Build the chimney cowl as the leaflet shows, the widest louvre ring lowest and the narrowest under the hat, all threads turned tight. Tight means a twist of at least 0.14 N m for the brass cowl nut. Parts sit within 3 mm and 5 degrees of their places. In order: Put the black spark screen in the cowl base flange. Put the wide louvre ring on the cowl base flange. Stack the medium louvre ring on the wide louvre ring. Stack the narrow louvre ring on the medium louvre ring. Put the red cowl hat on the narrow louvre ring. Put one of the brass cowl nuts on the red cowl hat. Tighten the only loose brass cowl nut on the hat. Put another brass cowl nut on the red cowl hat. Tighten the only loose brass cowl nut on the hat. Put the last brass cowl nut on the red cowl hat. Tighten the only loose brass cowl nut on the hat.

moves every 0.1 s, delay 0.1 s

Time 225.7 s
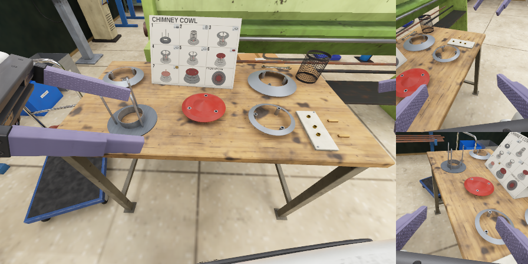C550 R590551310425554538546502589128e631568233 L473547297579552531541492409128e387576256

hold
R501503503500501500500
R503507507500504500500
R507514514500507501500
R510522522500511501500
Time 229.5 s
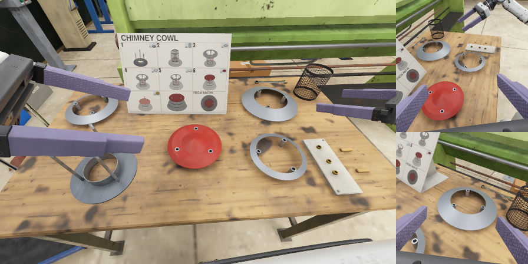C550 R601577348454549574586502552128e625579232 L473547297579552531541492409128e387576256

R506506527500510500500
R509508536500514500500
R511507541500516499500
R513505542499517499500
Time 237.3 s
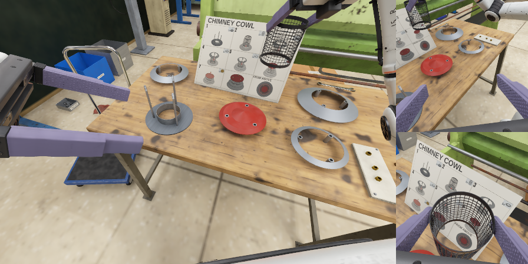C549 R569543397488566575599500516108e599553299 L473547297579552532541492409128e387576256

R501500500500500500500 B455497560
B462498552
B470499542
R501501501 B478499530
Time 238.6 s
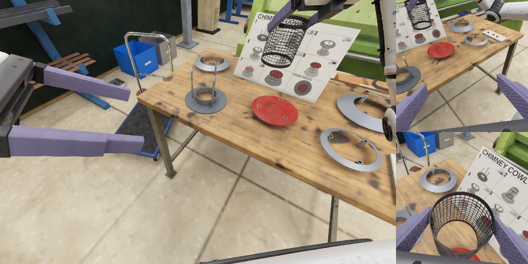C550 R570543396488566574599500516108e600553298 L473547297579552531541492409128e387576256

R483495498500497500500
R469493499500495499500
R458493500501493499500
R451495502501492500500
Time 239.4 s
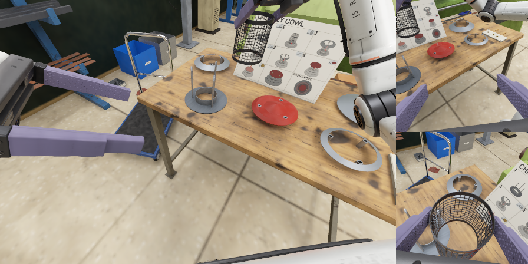C550 R537542398477566572595500531108e582550306 L473547297579552531541492409128e387576256

R450511509501496500500
R453513509501497500500
R457513509500498500500
R468509506500498501500
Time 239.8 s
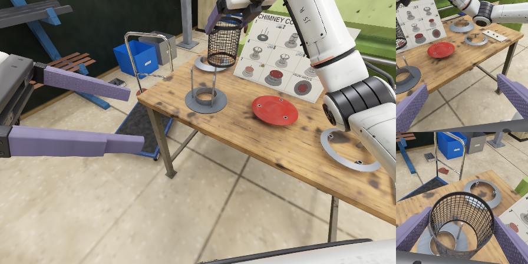C550 R515548402473566570593500536108e569549309 L473547297579552531541492409128e387576256

R481505504
R492502501
R498500500
hold
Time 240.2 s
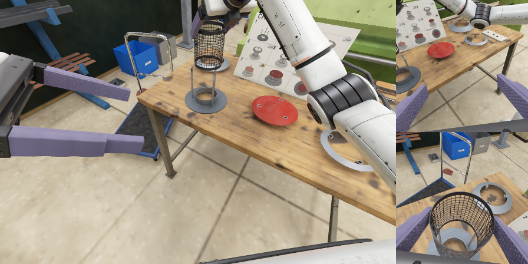C550 R508550404471565570593500538108e566549309 L473547297579552531541492409128e387576256

hold
R500502500
R499506500500499499500
R499512500
R500518500
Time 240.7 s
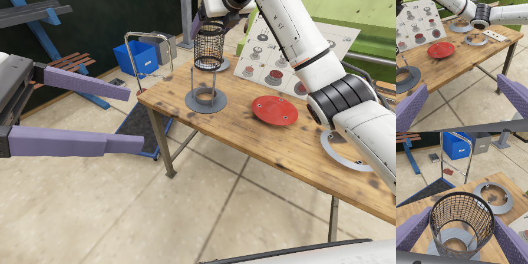C550 R507552404471566570592500538108e567551309 L473547297579552531541492409128e387576256

R500523500
R500525500
R501526499499500500500
R501527499e501517495
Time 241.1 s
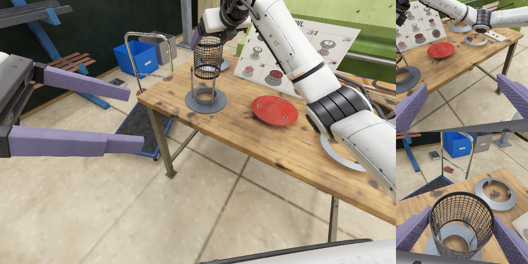C550 R507562404471566570592500538108e569557307 L473547297579552531541492409128e387576256

R500527500
R499526500
R500526500
R500526499
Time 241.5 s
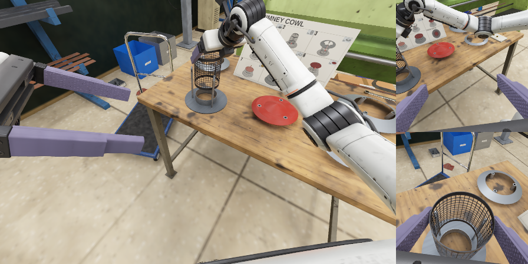C550 R507574404471566569592500538108e570564305 L473547297579552531541492409128e387576256

R500522499
R501518500
R501515500
R500513500
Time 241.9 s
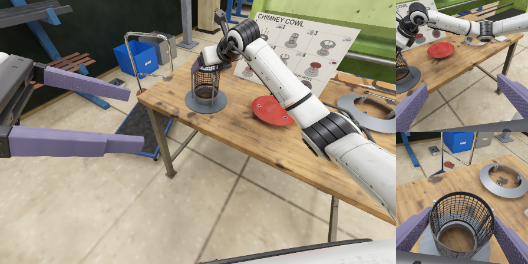C550 R508584404471566569592500539108e571569303 L473547297579552531541492409128e387576256

R500513499
R500514499
R500512500
R500510500
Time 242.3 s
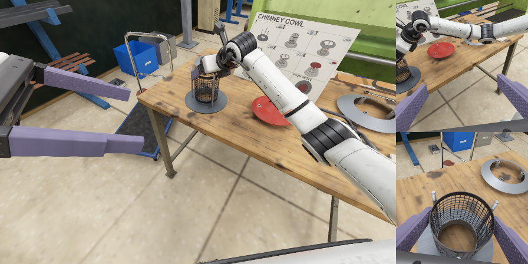C550 R507590404471566569592500539108e571571302 L473547297579552531541492409128e387576256

R500506500
R500502500
hold
hold
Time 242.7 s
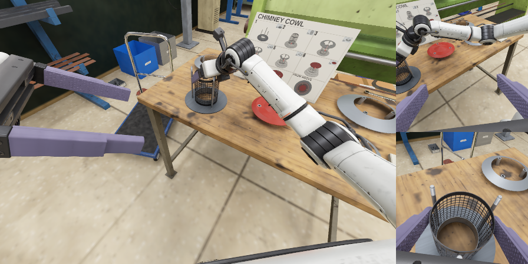C550 R507592404471566569592500538108e571572301 L473547297579552531541492409128e387576256

R500501500500500500520
hold
hold
hold
hold
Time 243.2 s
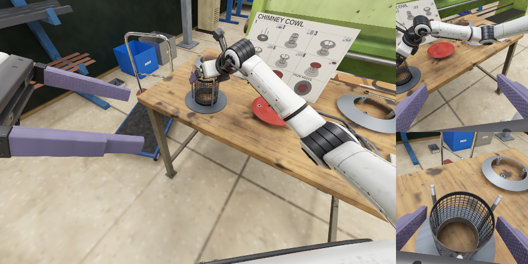C550 R507592404471566569592500538128e571572301 L473547297579552531541492409128e387576256

hold
R501498498
R502495495
R505490490
R507484483
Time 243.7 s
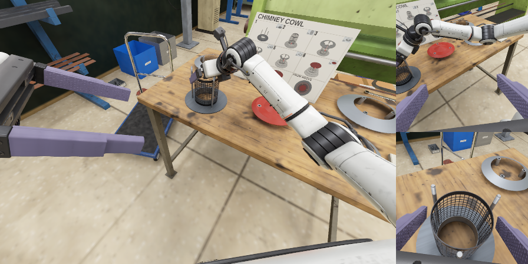C550 R509590401471566569592500538128e573572301 L473547297579552531541492409128e387576256

R508480479
R509477478
R511474479
R513471480499502500500e509495500
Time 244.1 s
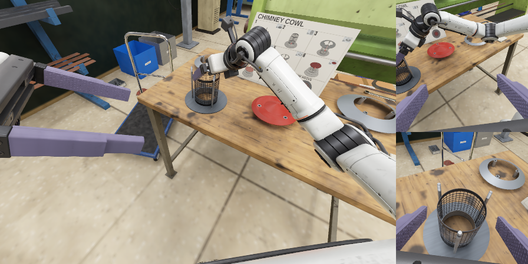C550 R513580392471566569592500538128e580572299 L473547297579552531541492409128e387576256

R521472480498506500500
R532477479497511499500
R541482479496515498500
R546486479496517498500e524483499
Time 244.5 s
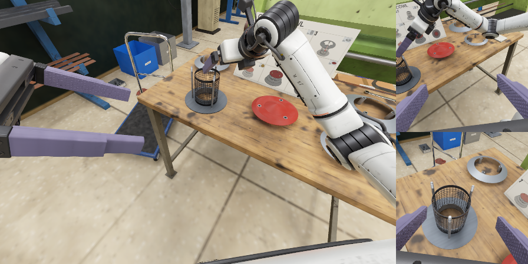C550 R526569383483569571597500524128e585569299 L473547297579552531541492409128e387576256

R549489479496518498500e534474497
R550492479497519497500e535469495
R550494479497519497500e532468493
R549495480497519497500e529470491
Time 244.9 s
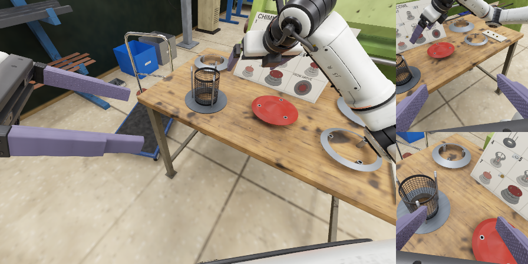C550 R548565373505572570600497496128e600557296 L473547297579552531541492409128e387576256

R549497481497519496500e526469490
R549498482498519496500e526470487
R549500483498519497500e523472486
R549502483498519497500e519475486
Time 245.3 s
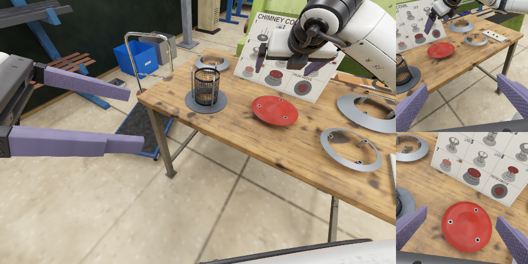C550 R569564365528573563594491467128e612544291 L473547297579552531541492409128e387576256

R549503484498519497500e519479484
R549505485498519498500e516487485
R550506486499519499500
R550508487500519499500
